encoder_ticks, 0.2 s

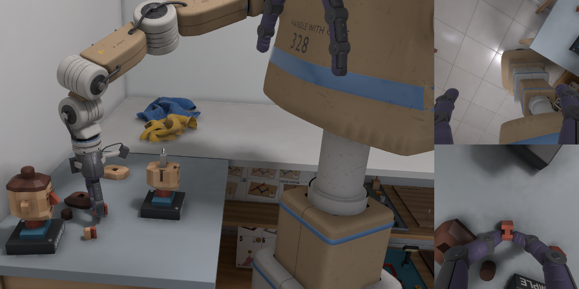R joints 77 8 -116 36 -65 15 34, 469 -251 802, -7 0 -100, 0 100 0, 8, tips 0 -12 145, 0 13 146. L joints 144 23 -100 111 -83 50 -93, 298 179 1218, 0 0 -100, 0 -100 0, 126, tips 0 75 146, 0 -74 147. Torso joints 558. Base. Camera 623 589 1299, -44 -82 -37, -89 46 4
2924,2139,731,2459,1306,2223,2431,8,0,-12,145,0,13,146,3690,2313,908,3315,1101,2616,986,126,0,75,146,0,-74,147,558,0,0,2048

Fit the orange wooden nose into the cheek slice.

2976,2183,748,2576,1277,2194,2385,0,0,-3,141,0,-2,140,3690,2313,908,3316,1101,2616,987,126,0,75,146,0,-74,147,558,0,0,2048
